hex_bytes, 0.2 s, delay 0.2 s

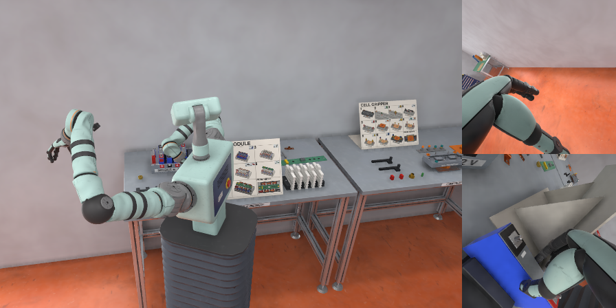R -165 1190 1704, 6 97 -25, 98 0 22, 21, tips 13 16 105, 13 62 105, 6 37 62. L -543 760 1157, -1 100 0, 95 1 -30, 81, tips 13 10 103, 18 -89 104, 3 -90 105. Base. Camera 1287, 2 52 85, 100 -4 0

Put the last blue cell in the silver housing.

800800800800800800CCC7FE83D8008007CC800800800800800800800800800800000800800800800800800800800800800800800
